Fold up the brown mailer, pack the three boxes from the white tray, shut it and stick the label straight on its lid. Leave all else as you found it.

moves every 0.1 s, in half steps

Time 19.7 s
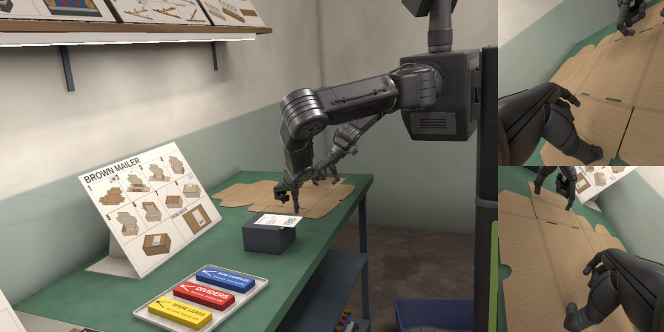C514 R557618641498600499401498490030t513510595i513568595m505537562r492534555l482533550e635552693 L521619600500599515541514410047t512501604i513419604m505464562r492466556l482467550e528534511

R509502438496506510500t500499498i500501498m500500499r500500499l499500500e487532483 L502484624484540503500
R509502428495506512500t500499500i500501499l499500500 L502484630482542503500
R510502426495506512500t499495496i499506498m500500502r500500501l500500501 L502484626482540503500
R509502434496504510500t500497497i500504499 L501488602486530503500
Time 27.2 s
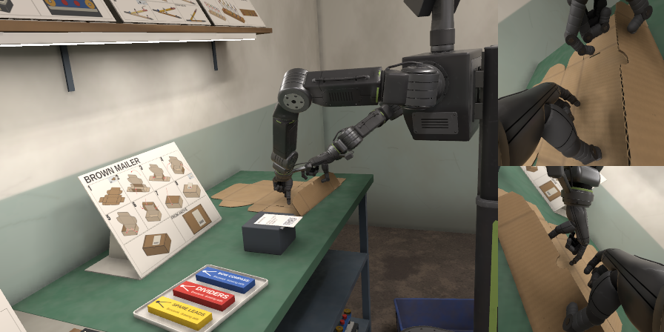C514 R546615645474596504404474502033t514508591i513570592m505537562r492534555l482533550e635558690 L521624632499600500507500400047t511501604i512418605m505464562r492466556l482467550e529524562

R469522517 Lt503495501i502509501
R481518511 Lt503494501i502509501
R486514507
Rt496504500 Lt504494501
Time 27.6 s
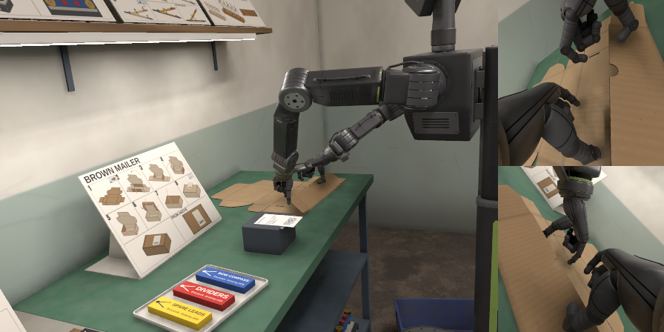C514 R544616647474597504403474502033t514508591i513570592m505537562r492534555l482533550e634559689 L522624632499600499507500400047t510500604i512418604m505464562r492466556l482467550e529524562

Rt495504499
Li503511502
hold
hold
R500500498 Li503512502
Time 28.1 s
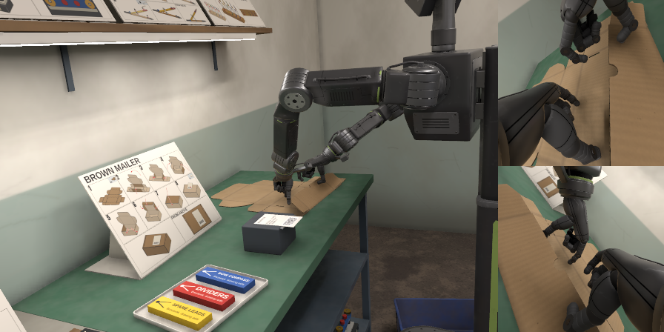C514 R544616646474597504403474502033t513508591i513570592m505537562r492534555l482533550e633559689 L521624632499600499507500400047t510500604i512418604m505464562r492466556l482467550e529524562

R515488489t495505499
R531480479
R545478470e525494511 Lt504494501i503512501
R552486468t499501500 Li502512501
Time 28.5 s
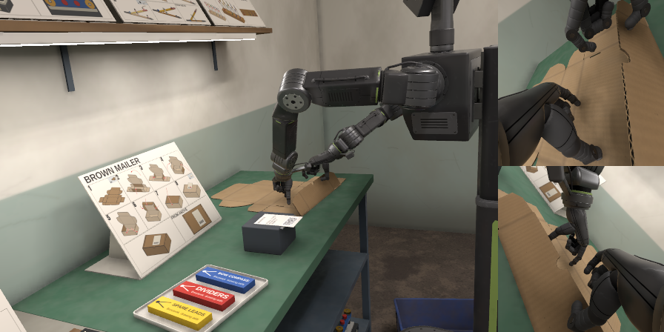C514 R549613643474596504404474502028t509513590i513570592m505537562r492534555l482533550e636558690 L521624632499600500507500400048t511501604i513419605m505464562r492466556l482467550e529524561

R550496468t500499501
R543506472t501498501
R535510476t501498501
R523510483
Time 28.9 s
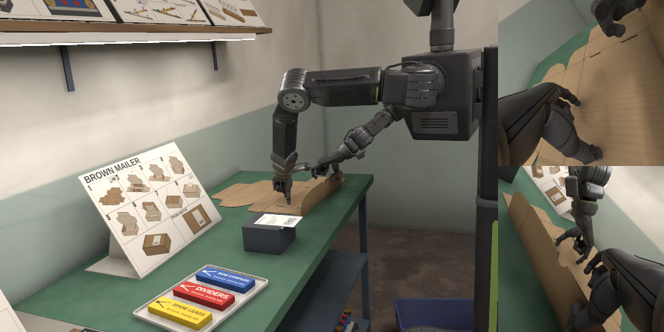C514 R556613639473596504404473502030t510511591i513570592m505537562r492534555l482533550e640560691 L521624632499600500507500400048t511501604i513419604m505464562r492466556l482467550e529524562

Rt502498500
Rt502498500 Li501512501
Rt502499500
hold
